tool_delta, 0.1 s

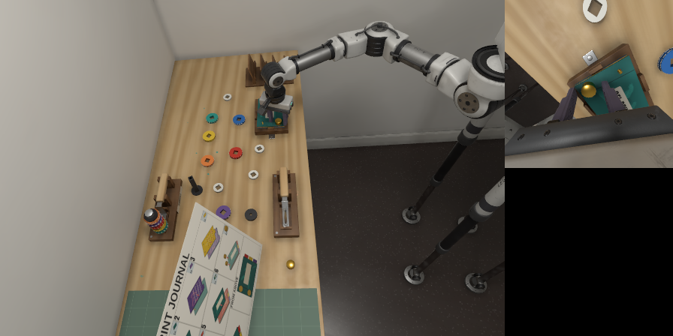R -13 956 843, 2 100 2, -93 1 37, 47. Base. Camera 1008, -10 83 55, 99 12 0

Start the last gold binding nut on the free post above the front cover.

R501498491500500499500 B500500500
